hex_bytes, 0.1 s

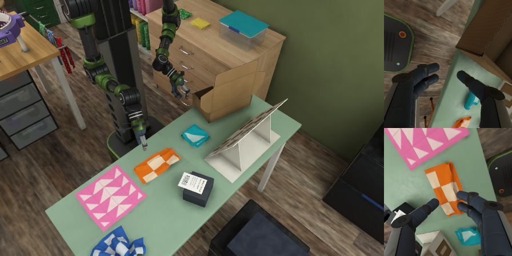R -204 1045 770, 8 98 -16, -40 17 90, 32, tips 0 -25 146, 12 24 147, -12 24 147. L -27 1135 1190, 32 93 -19, 80 -37 -47, 32, tips 0 25 145, 12 -24 147, -12 -24 147. Base. Camera 1204, 2 77 64, 100 -2 0

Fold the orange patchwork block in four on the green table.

800800800800800800BFF8008008008008008008008008008AA822834800800800BFF800800800800800800800800800800800800
